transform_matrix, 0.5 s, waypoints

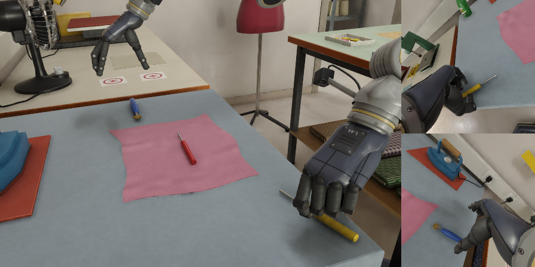R 636 -393 126, 0 0 -100, 100 3 0, 96, tips 15 -12 123, 21 106 124, 4 106 125, -13 107 122, -28 104 102. L 404 138 16, 0 0 -100, -95 -32 0, 16, tips 17 -25 106, 17 -69 108, 6 -44 74, -10 -40 66, -21 -39 59. Camera 675 456 346, -24 -86 -45, -96 29 -4
right matrix: -0.033 0.999 0.002 0.636 0.999 0.033 0.000 -0.393 0.000 0.002 -1.000 0.126; gripper: 0.096; thumb: 0.015 -0.012 0.123; index: 0.021 0.106 0.124; middle: 0.004 0.106 0.125; ring: -0.013 0.107 0.122; little: -0.028 0.104 0.102
left matrix: 0.316 -0.949 -0.001 0.404 -0.949 -0.316 0.002 0.138 -0.002 0.000 -1.000 0.016; gripper: 0.016; thumb: 0.017 -0.025 0.106; index: 0.017 -0.069 0.108; middle: 0.006 -0.044 0.074; ring: -0.010 -0.040 0.066; little: -0.021 -0.039 0.059

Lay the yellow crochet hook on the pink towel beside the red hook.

left matrix: 0.308 -0.951 -0.004 0.404 -0.951 -0.308 0.000 0.138 -0.001 0.004 -1.000 -0.010; ring: -0.010 -0.041 0.066
